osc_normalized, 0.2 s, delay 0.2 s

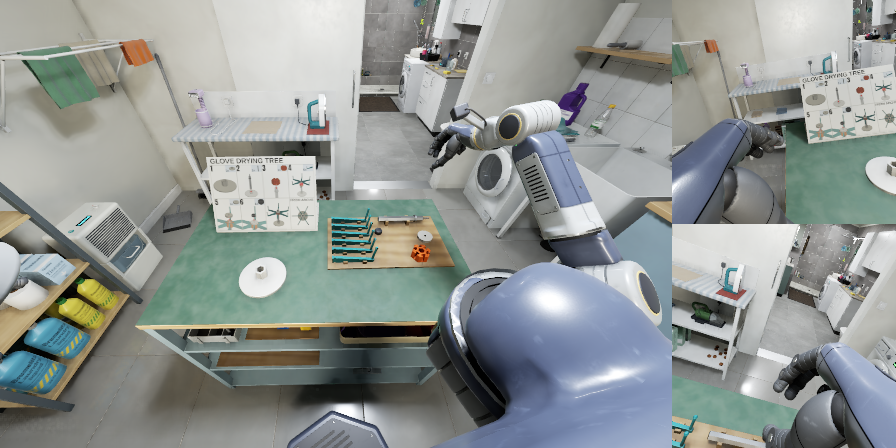R 467 -572 1236, 41 11 -91, 75 -61 26, 33, tips 15 23 124, 24 71 125, 6 71 125, -10 40 66, -21 39 60. L 516 348 1169, 15 -58 -80, -92 21 -32, 96, tips 15 12 123, 21 -106 124, 4 -106 125, -13 -107 122, -28 -104 102. Base. Camera 105 -44 1532, 63 -36 -69, -50 -87 0

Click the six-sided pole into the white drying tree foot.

[-0.003, -0.001, 0.001, 0.000, 0.000, 0.000, 0.30, 0.000, 0.000, 0.000, 0.000, 0.000, 0.000, 0.000, 0.000, 0.000, 0.000, 0.000, 0.000, 0.000, 0.000, 0.000, -0.003, -0.001, 0.002, 0.000, 0.000, 0.000, -1.00, 0.000, 0.000, 0.000, 0.000, 0.000, 0.000, 0.000, 0.000, 0.000, 0.000, 0.000, 0.000, 0.000, 0.000, 0.000, -0.006, -0.286, 0.073]
